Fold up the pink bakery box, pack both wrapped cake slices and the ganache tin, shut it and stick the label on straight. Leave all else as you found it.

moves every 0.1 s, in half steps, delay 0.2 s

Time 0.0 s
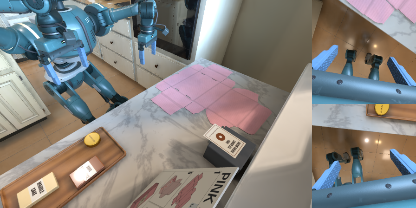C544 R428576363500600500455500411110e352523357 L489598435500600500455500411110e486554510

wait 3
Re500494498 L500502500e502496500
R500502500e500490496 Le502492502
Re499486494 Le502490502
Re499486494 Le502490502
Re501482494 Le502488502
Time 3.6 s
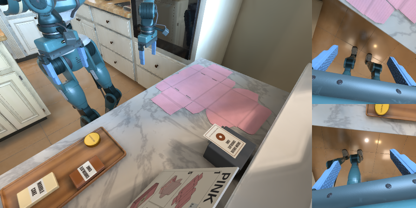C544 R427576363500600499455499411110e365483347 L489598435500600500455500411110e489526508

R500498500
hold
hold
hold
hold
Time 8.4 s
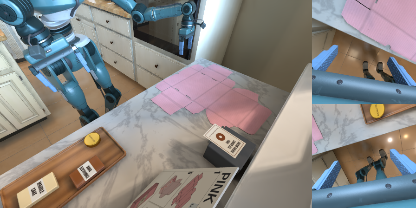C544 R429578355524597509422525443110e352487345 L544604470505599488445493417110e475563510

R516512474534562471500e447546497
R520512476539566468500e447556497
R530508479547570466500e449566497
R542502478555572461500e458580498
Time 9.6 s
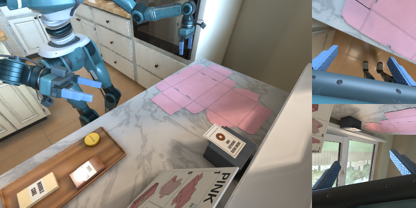C544 R455578340596528497495526596110e331534345 L544604470505599488445493417110e475563510

R576500519592540454500e572598524
R579502533592534456500e585588526
R581500549592528456500e597576529
R584496567588524456500e608564534
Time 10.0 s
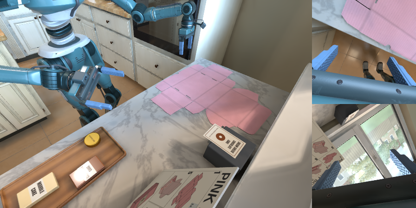C544 R471578343597503475524457587110e343555349 L544604470505599488445493417110e475563510

R586492585587520458500e616554540
R583486599583514460500e621540545
R576480606579512463500e621526547
R569476596575514467500e617514554
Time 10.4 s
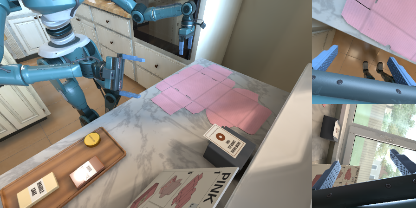C544 R489577359591495459513409539110e365570356 L544604470505599488445493417110e475563510

R562482565578522473500e604512563
R553496535583530480500e591512572
R545512526583532486500e579512575
R537522535581532491500e573506578
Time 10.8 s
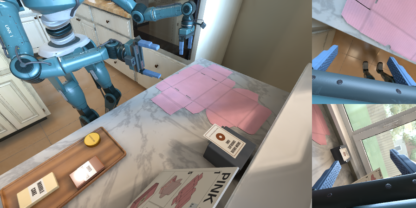C544 R503573376583502445491402483110e389574368 L544604470505599488445493417110e475563510

R530532545582532497500e567500578
R520550540581532507500e558490567
R506568522576532515500e546484544
R495574507568532522500e534482523
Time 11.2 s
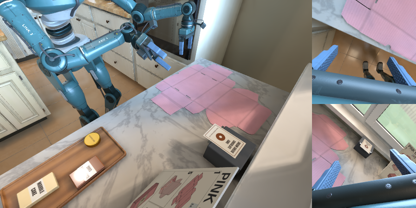C544 R511578384569535437476428434110e405575384 L544604470505599488445493417110e475563510

R488570505562528522500e527482514
R483560516558526523500e523482510
R482550524552524521500e521482510
R481540530548522522500e519482510
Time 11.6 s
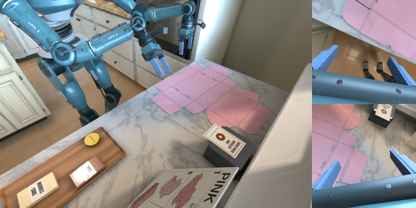C544 R509593386548572450467462414110e413572391 L544604470505599488445493417110e475564510

R481532536546520520500e517484509
R481524538542516518500e515486507
R483518536536514517500e513488507
R485512535531512515500e513488507
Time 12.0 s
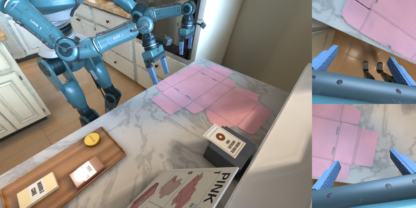C544 R505601393529592473456487411110e417568393 L544604470505599488445493417110e475563510

R487508531527510514500e511490507
R490504527523508512500e509490505
R492502523519508508500e508492503
R494500519513506507500
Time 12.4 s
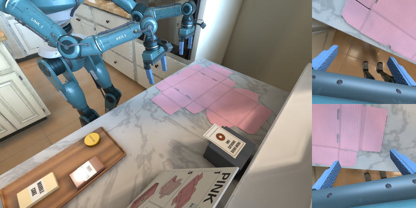C544 R502604400517598492449502414110e420566394 L544604470505599488445493417110e475563510

R495500510509502505500
R499500506
hold
hold
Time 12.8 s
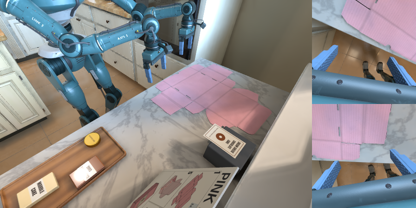C544 R501604403512599500446507416110e421565395 L544604470505599488445493417110e475563510

hold
B501501499
B507505495
B515511489
B523518483
B530523477
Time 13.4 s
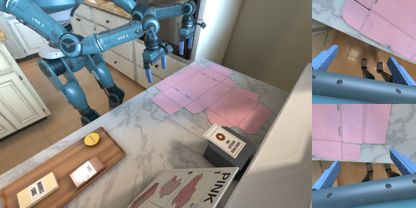C544 R501603403513599500446507416110e422564395 L545603469505599488445493417110e477563510

R500502500 B537528472
B542531468
B545534466
B548535465
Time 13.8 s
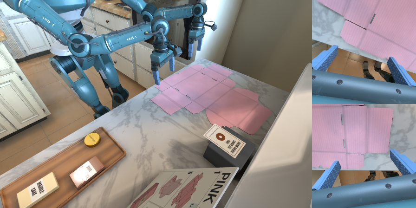C544 R511603398513599499441507420110e431565395 L559603462505599488440493420110e493563506

B548535465
B546534466
B542531468
B538528471
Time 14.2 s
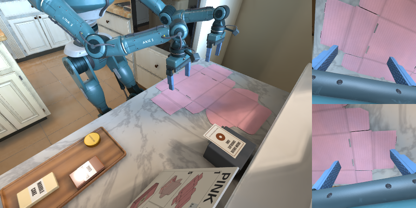C544 R527604388512599498433507426110e447565394 L581604447503599488432493427110e520563498

B533525475
B526520480
B518514487
B510507493
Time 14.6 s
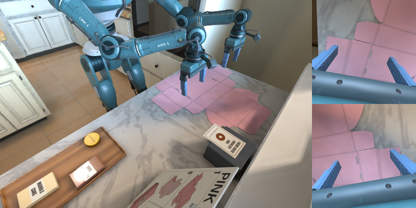C544 R540604378512599497427507432110e460565391 L599604432502599488426493433110e542563489

hold
hold
hold
hold
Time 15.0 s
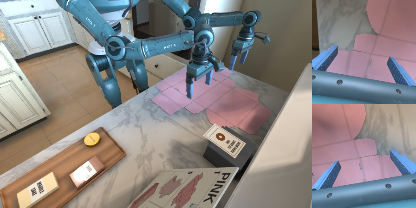C544 R544604375512599496425507434110e465565390 L604604427502599487424493435110e549563485

hold
hold
hold
R498534500500500500466 L500530500500500500466
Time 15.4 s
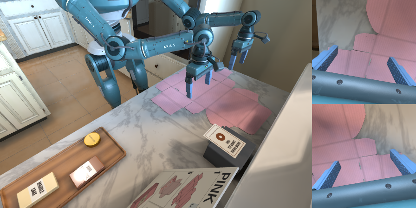C544 R543604375512599496425507434110e464565390 L603604428502599487424493435110e549563485

R496566500 L498560500
R496586502 L496576498
R496582502 L498574498
R496582502500502500500 L498574498
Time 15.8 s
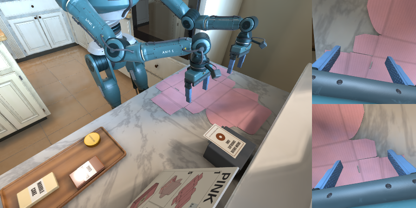C544 R543613375512599496425507434096e463567391 L603612428502599487424493435096e548565485

R496578500 L498570500
R496560502 L498554500
R498536502 L498534500
R500518500 L500516500500500500500
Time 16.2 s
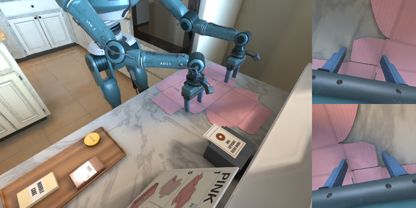C544 R542630376511599496425506435076e462570394 L603627427502599488424493435076e546567484

hold
R500518500504500498500 L500512500
hold
hold
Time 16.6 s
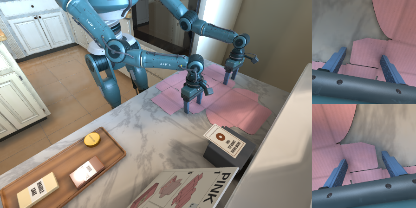C544 R542630376511599495425505434076e463569395 L603628427503599488424494435076e545566483

R509512507 L493508493
R515506513 L487506487
R520504516 L482504484
R522502518 L480502484
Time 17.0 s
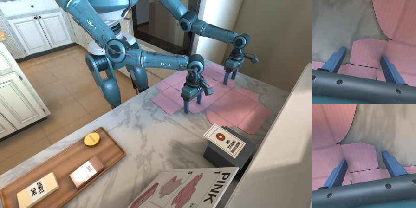C544 R542630376510599494424504435077e463569395 L603628427503599488425495435077e545567483

R515492513 L489492491
R509480509 L493480495
R511466511505498493500 L491468491495502507500
R511462513509498491500 L487464487493502509500
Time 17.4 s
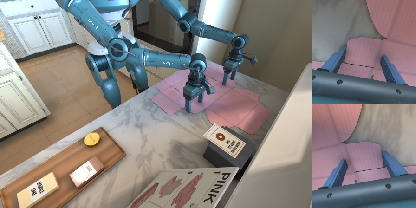C544 R544630378510599495424505435077e465568396 L601627425503599489424495435077e544568483

R515462515509500489500 L485464485491500511500
R516468517509500489500 L482470484491500509500
R513478515 L487482487
hold
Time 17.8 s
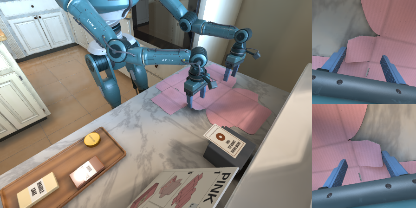C544 R545622379514599499425510435077e464569395 L599620424499599485425489435077e545567484

L493502493
hold
R505500506505500493500 L495502494495502507500
R491498493514498483500 L509500507486502517500
R476498482524498472500 L524500520476502528500
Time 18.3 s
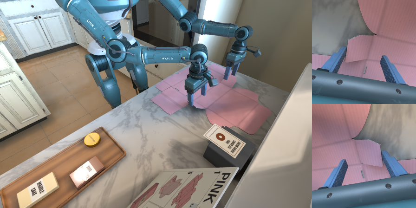C544 R546620379516599500425512435077e464569395 L599618424498599484425488435077e545567484

R474508478524498472500 L524510520476502528500
R483522486520498476500 L515520513480502524500
R493528495516498480500 L504528504482500520500
R511518509513500485500 L489518491485500515500
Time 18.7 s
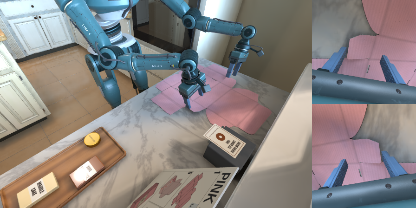C544 R542621377530594513429531437076e454576392 L602619427483595472427469439076e549562484

R526502522511500487464 L472504478489500511464
R528482524 L472482476495500507500
R524466520 L476470482
R524462522 L476466480
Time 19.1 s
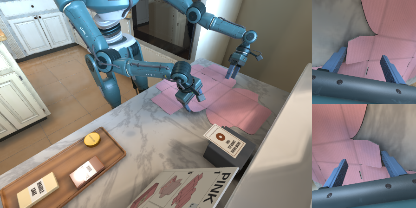C544 R544625378541589522434545440071e451578393 L601623425472588462431454444073e552556481

R520466518 L478468484
R526472524 L474472476
R535482529 L467484471
R541498534 L459500466
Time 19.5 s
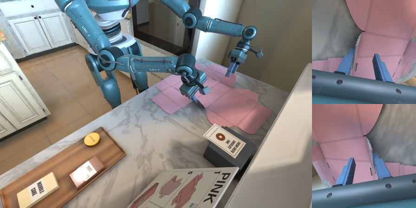C544 R548618382542588523435547441040e455576394 L596616422471588462432453444040e549562483

R541512534 L459514466
R537526531 L463526467
R533534527 L467534471
R524538520 L476540480
